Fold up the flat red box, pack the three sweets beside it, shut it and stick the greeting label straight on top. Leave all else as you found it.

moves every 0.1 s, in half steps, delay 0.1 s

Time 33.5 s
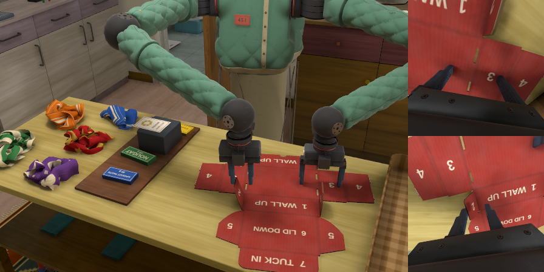C531 R519693495505600499598495481040e431606583 L578710511500600500598500482100e685624571

R549526493
R543534494
R535542497
R525548497
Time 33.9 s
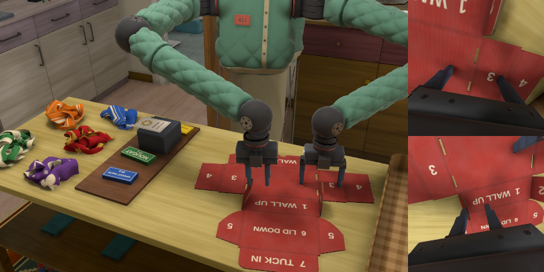C531 R530694493506600499598494481039e440608580 L578710511500600500598500482100e685624571

R513552499
R503554501
R503540501
R505524502
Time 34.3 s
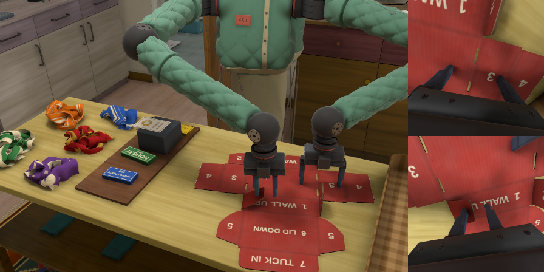C531 R535704492507600499598493481040e444614578 L578710511500600500598500482100e685624571

R503522503
R501514502
hold
hold
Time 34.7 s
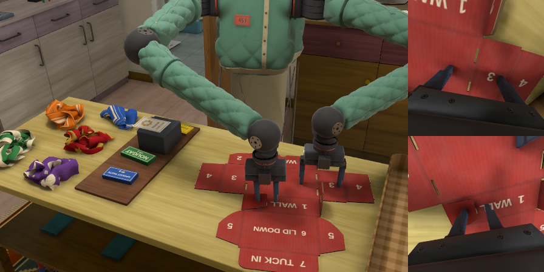C531 R535707492507600499598493481040e445616578 L578710511500600500598500482100e685624571

hold
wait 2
R501502504e506504500
R509484522e498490501
R516464545e486478503
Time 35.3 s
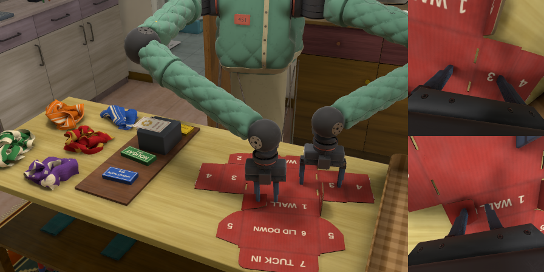C531 R535707492506600499598494481040e445616578 L578710511500600500598500482100e685624571

R510454567e468470511 Le491520495
R495456579
R474478592
R457496592
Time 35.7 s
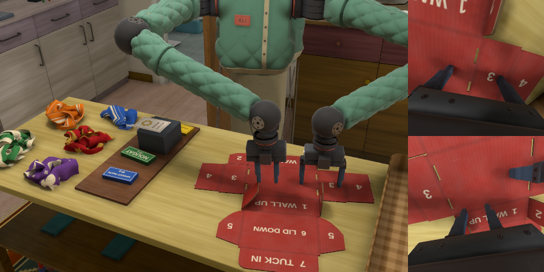C531 R537699507507600498598493481040e438608580 L578710511500600500598500482100e685624571

R448510592
R448512592
R450512591e438498533
R450512591e441498534
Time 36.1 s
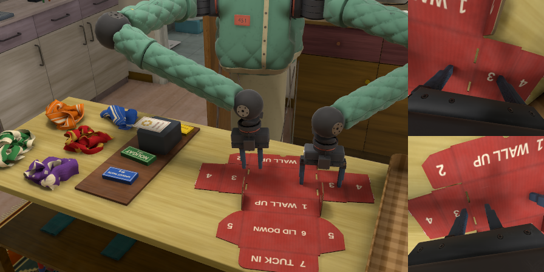C531 R527701527507600498598493481040e422605588 L578710511500600500598500482100e685624571

R448512590e438496540
R451516586
R462520567
R477522539
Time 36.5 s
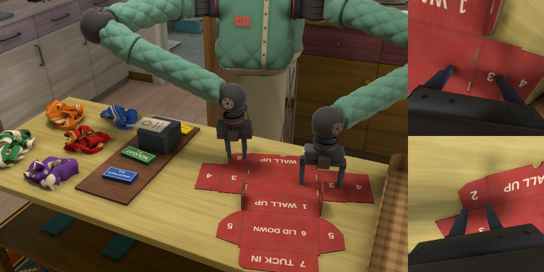C531 R516705545507600498598493481040e408604597 L578710511500600500598500482100e685624571

R487530520
R497528508
R505518502
R510506498
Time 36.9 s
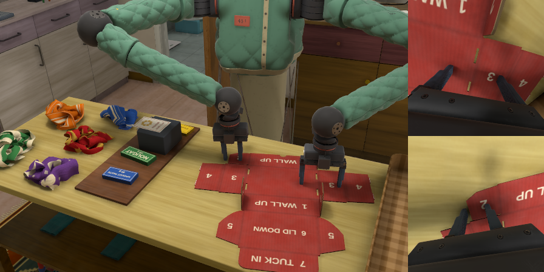C531 R514710549507600498598493481040e405607599 L578710511500600500598500482100e685624571

R513506499
R514504499
R510498498
R508488499
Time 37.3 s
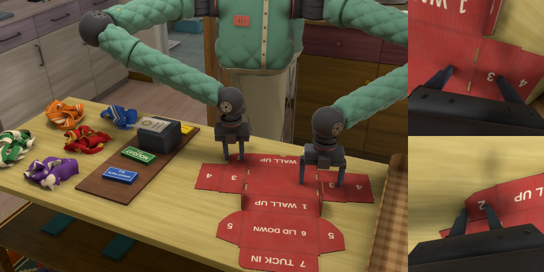C531 R516710549506600499598494481041e406607598 L578710511500600500598500482100e685624571

R510474498
R513464499
R520460496
R526462496e513486490
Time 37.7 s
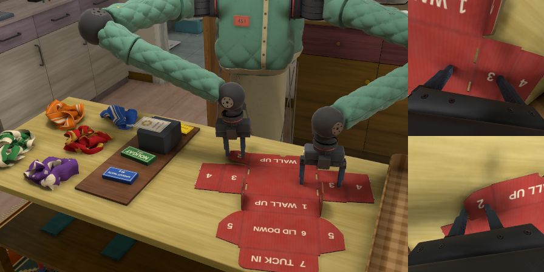C531 R516705549506600499598494481041e407605598 L578710511500600500598500482100e685624571

R535462495e519484488
R542468492e524488484
R548476492
R555482491
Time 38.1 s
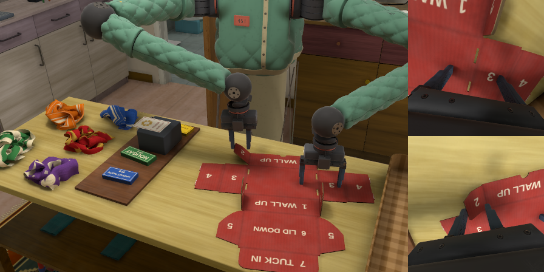C531 R522696548505600499598495481041e410600596 L578710511500600500598500482100e685624571

R555496491
R556506490
R555516491
R550526491
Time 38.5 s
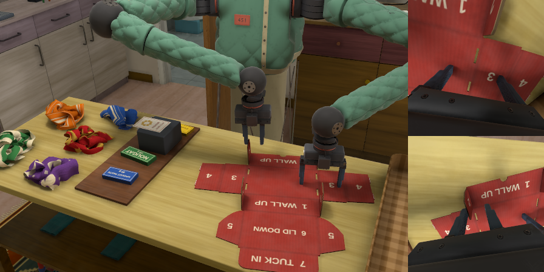C531 R533692546505600499598495481040e418598591 L578710511500600500598500482100e685624571

R545536493
R536544494
R526550496
R514554497e525530486
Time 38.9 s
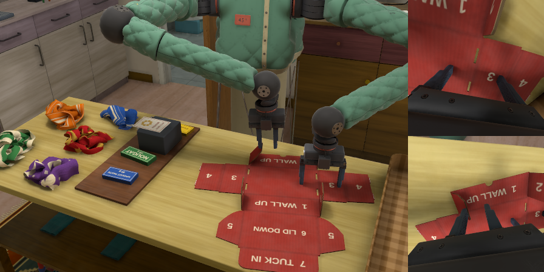C531 R543696544507600499598493481038e426601586 L578710511500600500598500482100e684624571

R502554499e515532490
R504540500e514528492 Le492516497
R504526500
R503524503
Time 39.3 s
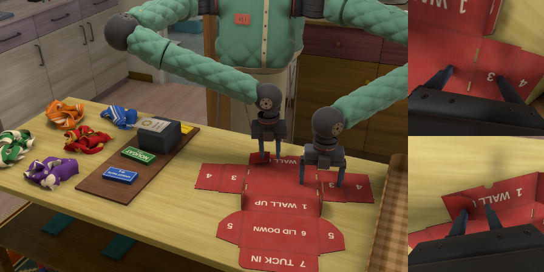C531 R545706543507600499598493481040e430606584 L578710511500600500598500482100e685623571

R503510501
hold
hold
hold
hold
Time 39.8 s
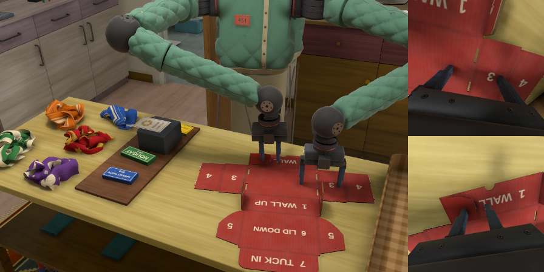C531 R545708543506600499598494481040e431607583 L578710511500600500598500482100e685624571

hold
R503502501
R510478503
R517452506499506498500
R514446514497522497500
R505462524495540498500
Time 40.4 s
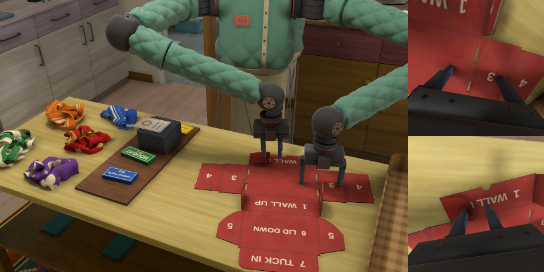C531 R547703544506600499598494480040e431605583 L578710511500600500598500482100e685624571

R495484530494556496500
R492496533494566496500e491490506
R488502535494568496500e493494505
R490502534492568497500
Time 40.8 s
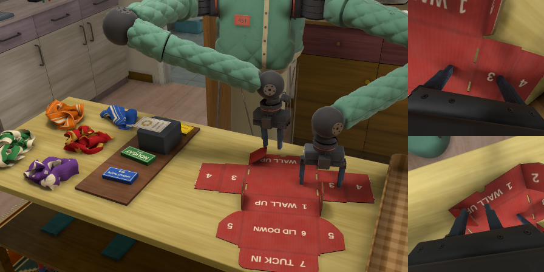C531 R547699549507599492583490445040e429601585 L578710511500600500598500482100e685624571

R490502534492570497500
R489502532494570496500
R489504532494568496500
R489504532492566497500
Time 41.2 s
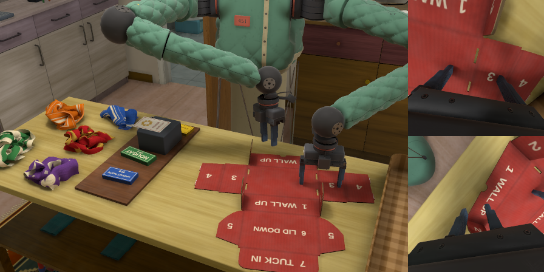C531 R545699556503599484546485413040e427601586 L578710511500600500598500482100e685624571

R491502532493562499500
R493500525495552498500
R495500515497530499500e503504497
hold
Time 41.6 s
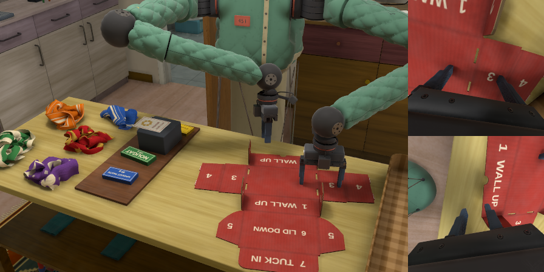C531 R543700562497598479504480402040e427604585 L578710511500600500598500482100e685624571

R499498503500502500500
hold
hold
hold
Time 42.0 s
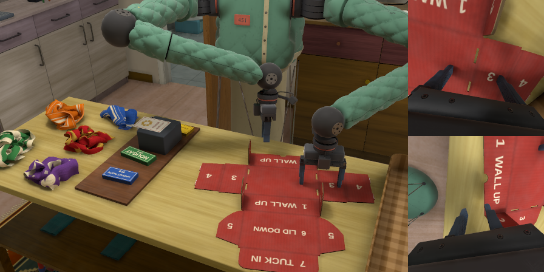C531 R543700563496598479499479402040e428603585 L578710511500600500598500482100e685624571

hold
R500500500
R499500498
hold
R498500501
hold
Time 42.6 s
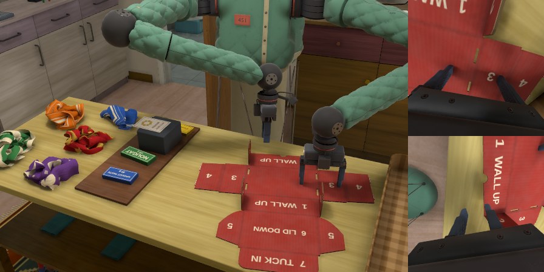C531 R543700563496598479499479402040e428603585 L578710511500600500598500482100e685624571

hold
R475504508497508497500
R451510513494518496500
R439514516491522495500
R445512513494522496500
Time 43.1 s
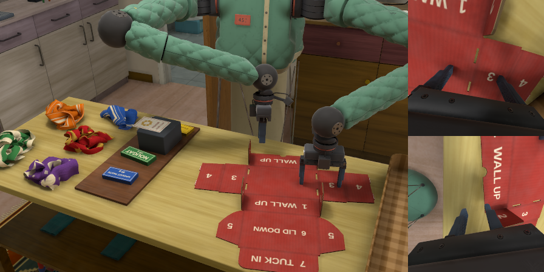C531 R538701564496597477493477403040e423605587 L578710511500600500598500482100e685624571

R463508500497514497500
R485500484
R497490482
R498480484e500482500
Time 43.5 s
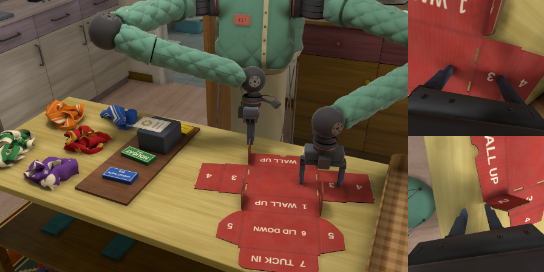C531 R530703564496597475482474405040e416607591 L578710511500600500598500482100e685624571

R495470476
R492464464
R490464452
R488468442
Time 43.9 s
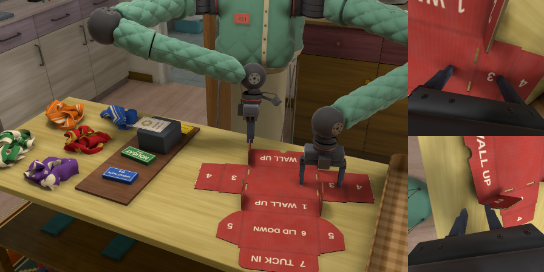C531 R530698559496597475482475405039e415602592 L578710511500600500598500482100e684623571

R486480439
R486490439
R488500442
R489506451500500500528
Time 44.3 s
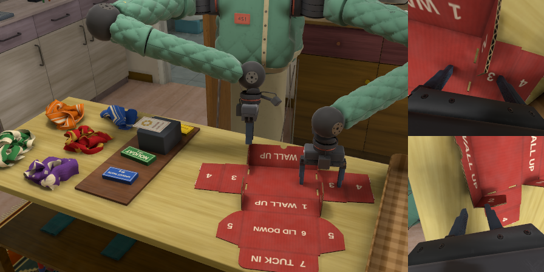C531 R527693547496597475482474405040e414600593 L578710511500600500598500482100e684623571

R492506458e510506494
R493504460500500500540e512504493
R503500460500500500540e517506489
R514500460502502499540e528510483
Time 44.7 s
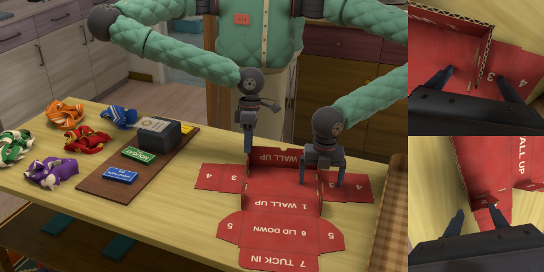C531 R526694538496597475482474405067e416600592 L578710511500600500598500482100e685623571

R529510460512514497524e543520474
R541524462524528495500
R547544466530540490500
R541556473527546487500
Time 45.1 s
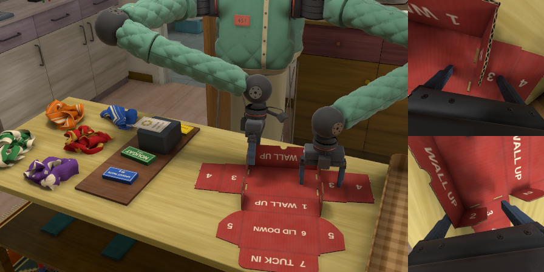C531 R531696530495599484473484405110e424604587 L578710511500600500598500482100e685624571

R524558484518536491500
R509550494507518497500
R501554504509508494500
R500560511512502493500
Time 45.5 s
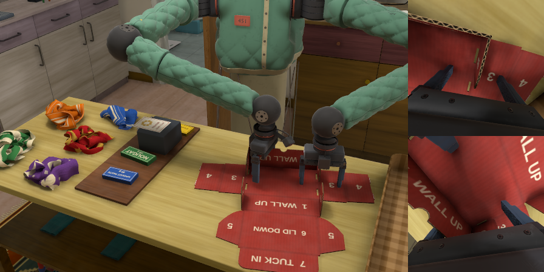C531 R537707526500600500450500413110e431615583 L578710511500600500598500482100e685624571

R497548510510500494500
R497550510
hold
hold
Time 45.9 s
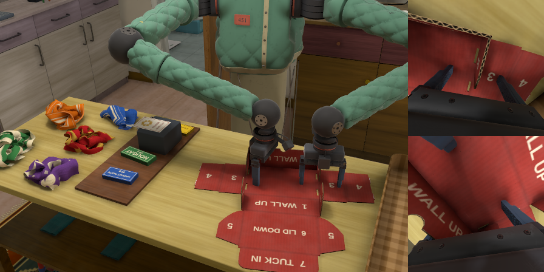C531 R537710526501600499449500414110e431618583 L578710511500600499598500482100e684624571

L499504492500492500500
L496478478500484500497
L489464451498470501500
L481460432498460501495
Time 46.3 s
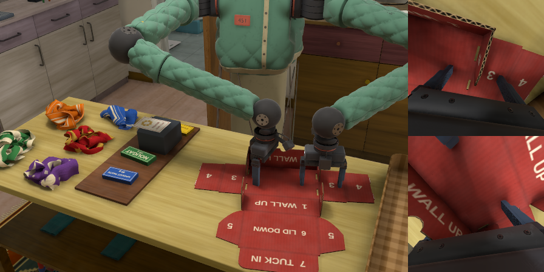C531 R537710526500600498449498414110e431617583 L578709509500600500599500487100e683624570

L477474416499454498500e445494464
L477484410500452500497e437496461
L481492426500448500500
L487496451498448501497
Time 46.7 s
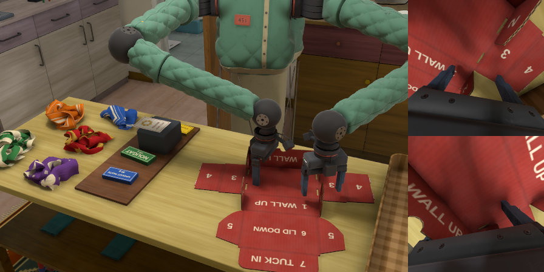C531 R537710526500600498449498414110e431617583 L574703491500600500598500519092e674622564

L492496475497446499500
L496498491499446498497
L499500498500446500500
L497500499498446501497
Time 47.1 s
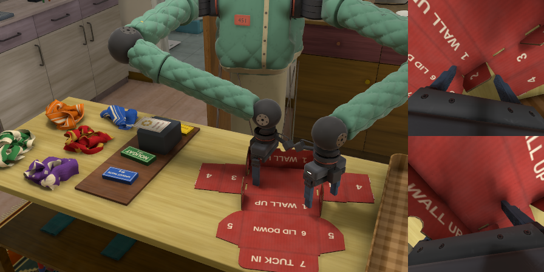C531 R537710526499600498449498414110e431617583 L572703485501600500583500555086e669623561

L497502499498446501500
L497500499500446500500
L499500498500446500500
L497498499500446500500e492504497
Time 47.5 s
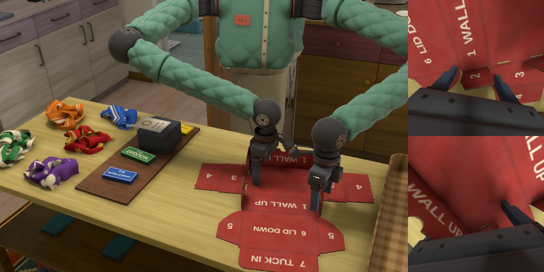C531 R537710526499600498449498414110e431617583 L572703484500600500555500584083e669624561

L498498501500450500500
L499498503500460500500
L499500509500478500500
L502498516
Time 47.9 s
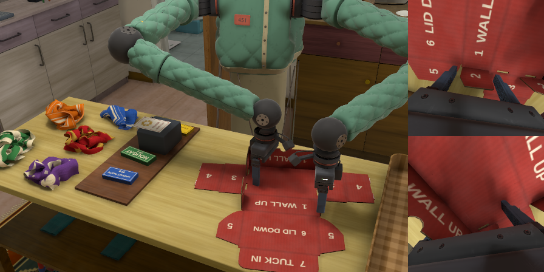C531 R537710526499600498449498414110e431617583 L572703484500600500522500598083e669625561

L503488518
L502478516
L500474517500500500497
L501472523
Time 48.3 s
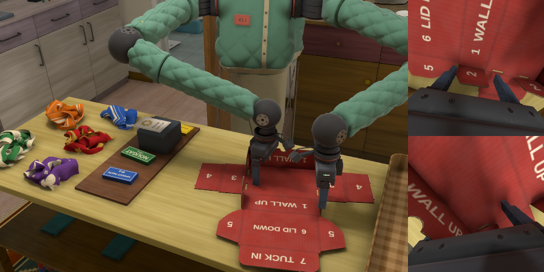C531 R537710526500600498449498414110e431617583 L573701487500600499518501598084e671624562

L502472532
L504474537e514488507
L506480543e516486509
L506484547e517494510
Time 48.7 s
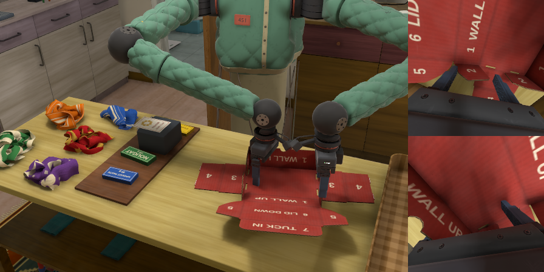C531 R537710526500600498449498414110e431616583 L573695492500600498518502598082e675621565

L507490549
L507498551
L509504555
L510512556
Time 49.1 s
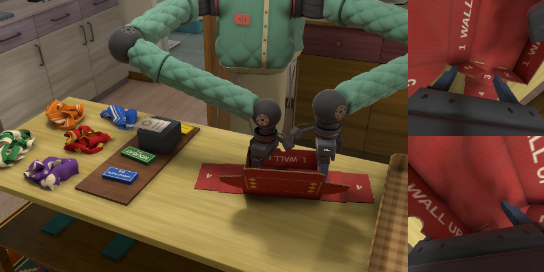C531 R537710526500600498449498414110e431616583 L575691500500600497518503598081e681619568

L507516551
L504520543
L502520527
L499524520504500500500
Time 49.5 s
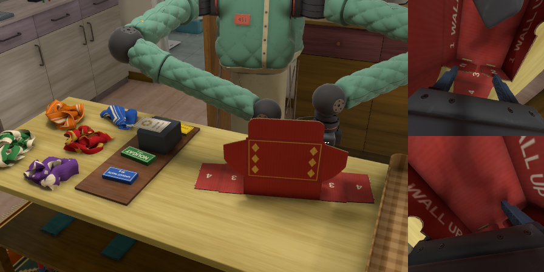C531 R537710526500600498449498414110e431617583 L577692510500600498518502598080e686619571

L495532515506500510503
L491538514507502519500
L493540514506502515500
hold
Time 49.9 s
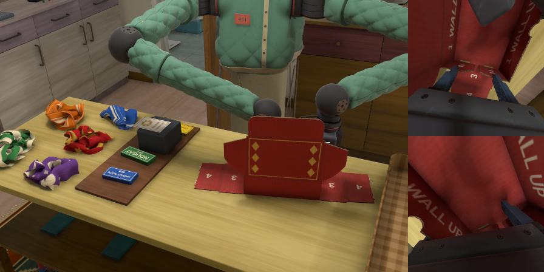C531 R537710526500600498449498414110e431617583 L576692510492600500518502598080e688621573

hold
hold
hold
hold
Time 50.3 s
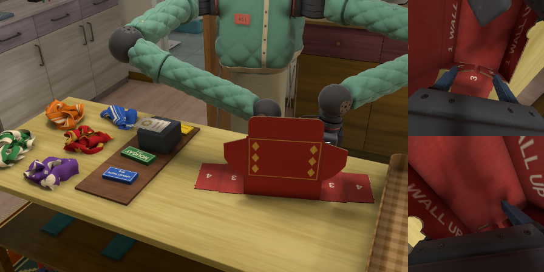C531 R537710526500600498449498414110e431617583 L576692511490599500518502598080e689622574

R496526506513498495500 L500540511
R493506505509496496500 L499540507
R484486504506484498500
R475468503504468499500
R470454506504456499500
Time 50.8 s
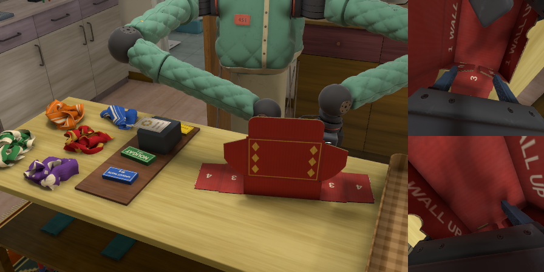C531 R536709526499600498453498412110e430616583 L576692511489599500518502598081e689622574

R467450509504454499500 L499540509504500499500
R471434507504462499500e475466512 Le488520492
R476416505502472499487 Le488514492
R465422505500474500500
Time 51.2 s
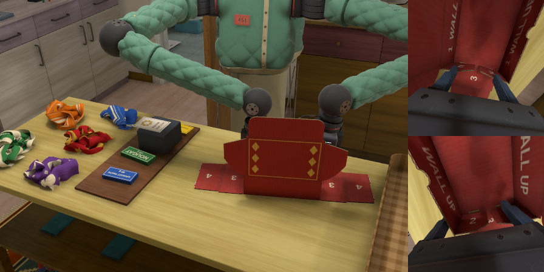C531 R530699527500600500481500402110e424610587 L575692511489599500518502598081e689621574

R444448505500470500465
R417480503502462499500
R408500502502456499490
R416516501500448500500
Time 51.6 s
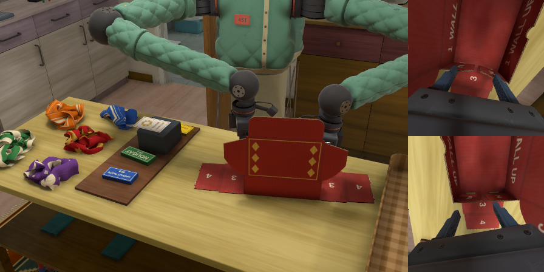C531 R519687527500600500504500400075e414603593 L575692511489599501518501598081e689621574

R438522501497444499495
R458526502497444499500
R463528500497442499494
R466528501497442497500e482518514
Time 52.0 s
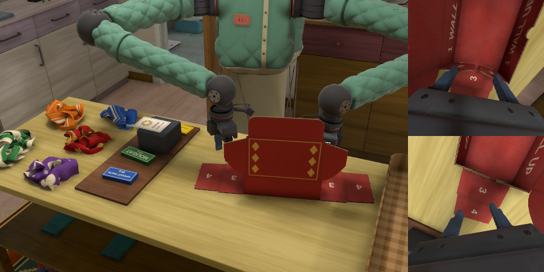C531 R505691527501600499542499409061e404606599 L575692511489599501518501598081e689621574

R466528501499444496495
R468526500497444497500
R466528501497444497495
R466528501497442499500
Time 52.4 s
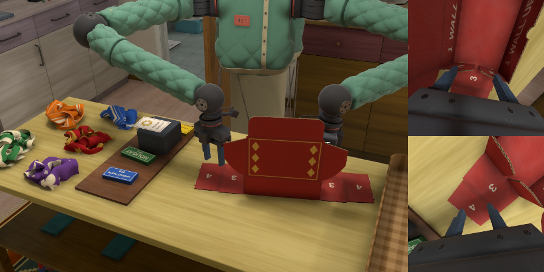C531 R497697527504600498576496435050e399610603 L575692511489599501518501598081e689621574

R468526500497444499496
R472524500497450499500
R475520501499458498500
R486510501499474498500e497510503
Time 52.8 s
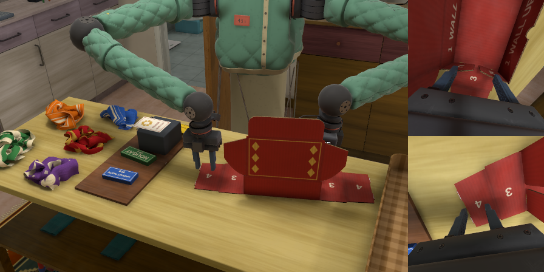C531 R491703527506600498595494471041e395614607 L575692511489599501518501598081e689621574

Re503500497
Le488516492
hold
hold
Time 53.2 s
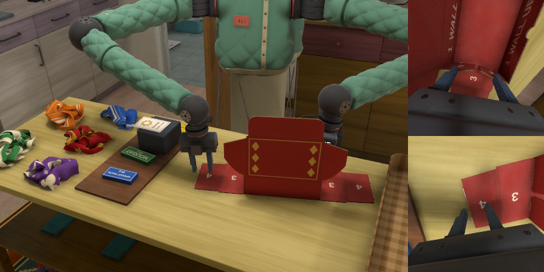C531 R489705528507600499598493482041e394614608 L575692511489599501518501598081e689621574

hold
R500500500
R502500499
hold
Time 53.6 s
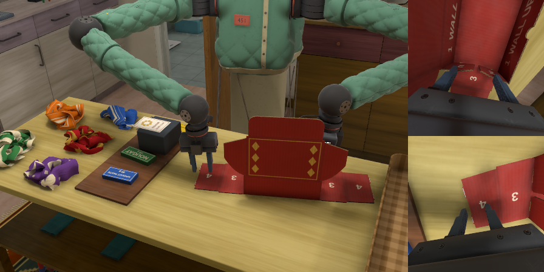C531 R489705527507600499598493482041e394613608 L575692511489599501518501598081e689620574

hold
hold
R500510500
R498520501
R498526501
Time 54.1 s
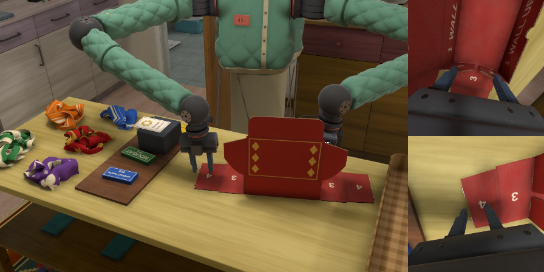C531 R489706527507600499598493482041e394614608 L575692511489599501518501598081e689621574

R500524500
R506518500
R511508500
R513508499
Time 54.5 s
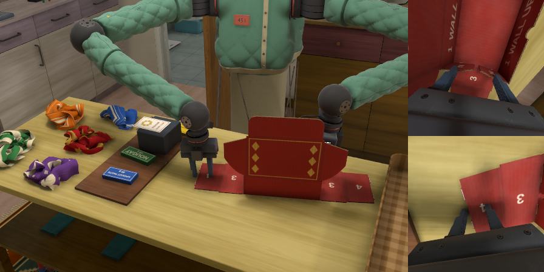C531 R489710527506600499598493482041e395616607 L575692511489599501518501598081e689621574

R514506499
R514498499
R513488499
R511474500
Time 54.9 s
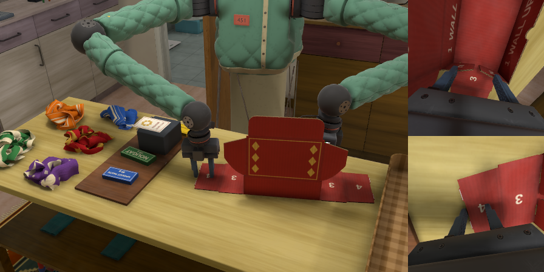C531 R490710527506600499598494482041e396616606 L575692511490599501518501598081e689621574

R515464500
R521460498
R529460497
R539460495
